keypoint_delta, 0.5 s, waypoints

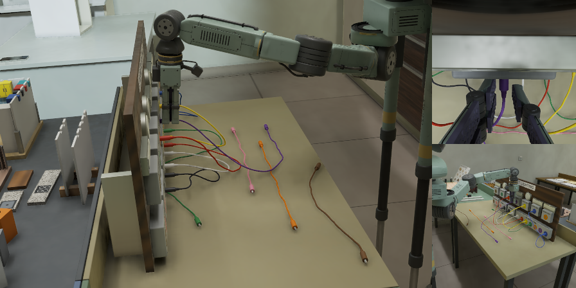R -161 540 1418, -10 100 -1, -10 0 99, 21. Base. Camera 723, -3 41 91, 100 7 0

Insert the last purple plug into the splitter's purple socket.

R504487501500500496499500505 B500500500
